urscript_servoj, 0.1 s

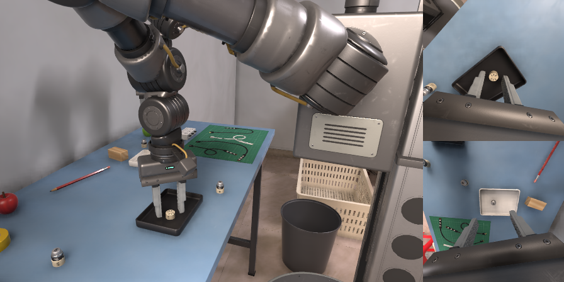R joints 118 -15 -117 70 -65 37 -117, 533 69 142, 0 0 -100, 91 41 0, 70. L joints -58 143 36 141 -49 -7 134, 356 298 26, 0 0 -100, 71 71 0, 37. Torso joints 595. Base. Camera 58 728 370, 40 -85 -35, -91 -42 0
servoj([2.0521, -0.2638, -2.0500, 1.2289, -1.1400, 0.6395, -2.0499]) # right
rq_move(94) # right
servoj([-1.0079, 2.4918, 0.6208, 2.4596, -0.8600, -0.1250, 2.3362]) # left
rq_move(169) # left
set_torso([0.595])
set_base([0.000, 0.000, 0.0000])

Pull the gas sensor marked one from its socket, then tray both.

servoj([2.0524, -0.2631, -2.0488, 1.2311, -1.1401, 0.6381, -2.0484]) # right
servoj([-0.8698, 2.4804, 0.6331, 2.4944, -0.8777, -0.0015, 2.3601]) # left
rq_move(165) # left
